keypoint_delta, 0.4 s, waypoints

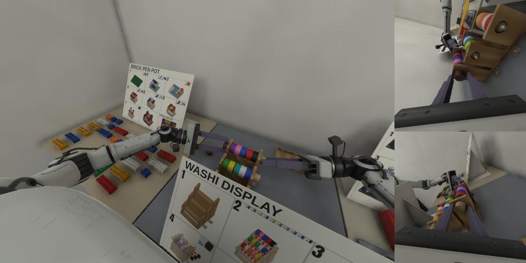R 260 406 315, -91 28 32, 42 59 69, 43. L 116 405 404, 98 17 -8, -19 93 -32, 43. Base. Camera 514, 0 63 77, 100 0 0

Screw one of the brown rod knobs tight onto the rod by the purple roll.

R486495475524559543537468563 L511474518464528441493572489 B500500499
